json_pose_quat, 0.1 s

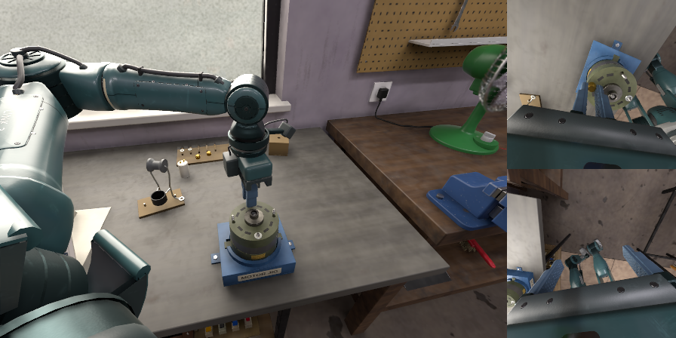R 351 -261 233, 1 0 -100, -37 -93 0, 110. L 377 241 138, 0 1 -100, -61 -79 -1, 14. Base. Camera 101 48 472, 66 44 -61, 55 -83 0
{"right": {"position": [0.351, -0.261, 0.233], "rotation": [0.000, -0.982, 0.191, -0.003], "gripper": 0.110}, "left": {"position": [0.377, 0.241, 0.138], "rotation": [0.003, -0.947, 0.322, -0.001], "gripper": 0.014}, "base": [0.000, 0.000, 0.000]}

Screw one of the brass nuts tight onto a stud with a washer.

{"left": {"rotation": [0.003, -0.947, 0.321, -0.002], "gripper": 0.024}}
